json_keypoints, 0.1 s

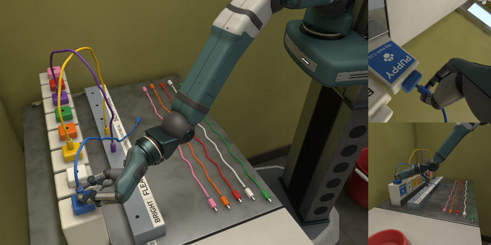R 764 421 202, 98 -8 -18, 6 99 -9, 2, tips 14 35 123, 16 59 125, 7 45 63. Base. Camera 636 862 726, -13 -76 -64, -99 16 1
{"arm": {"points": [645.9, 430.2, 222.9, 763.0, 410.1, 202.9, 764.3, 431.8, 200.9], "thumb": [14.3, 35.1, 123.3], "index": [15.8, 58.7, 125.2], "middle": [6.8, 45.1, 62.9]}, "base": [0.0, 0.0, 0.000]}

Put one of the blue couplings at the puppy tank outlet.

{"arm": {"points": [646.8, 429.2, 214.3, 763.9, 410.1, 193.6, 765.1, 430.0, 191.7], "thumb": [17.0, 57.0, 114.4], "index": [20.7, 33.6, 114.2], "middle": [6.7, 45.1, 63.0]}}
